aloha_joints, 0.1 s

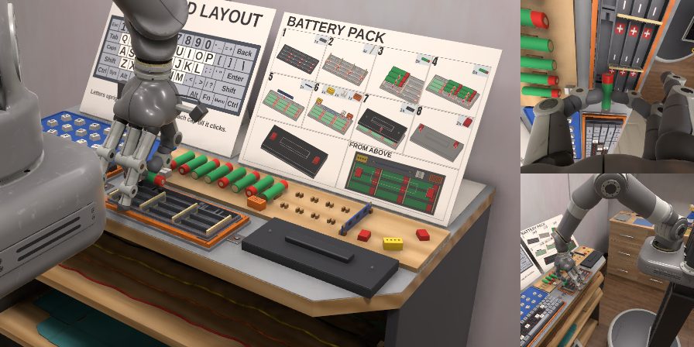R joints -50 54 -36 105 42 50 142, 537 216 48, -6 8 -100, -100 -7 5, 10, tips 0 -18 158, 30 98 175, 0 15 160, -30 101 174. Torso joints 829. Base. Camera -289 -550 589, 76 49 -43, 55 -83 2
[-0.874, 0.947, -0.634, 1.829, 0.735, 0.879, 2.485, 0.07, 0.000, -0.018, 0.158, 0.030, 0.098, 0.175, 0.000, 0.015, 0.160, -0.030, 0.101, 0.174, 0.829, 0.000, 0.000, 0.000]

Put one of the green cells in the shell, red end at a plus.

[-0.883, 0.937, -0.641, 1.868, 0.781, 0.863, 2.527, 0.00, 0.000, -0.015, 0.157, 0.030, 0.098, 0.175, 0.000, 0.009, 0.157, -0.030, 0.100, 0.174, 0.829, 0.000, 0.000, 0.000]
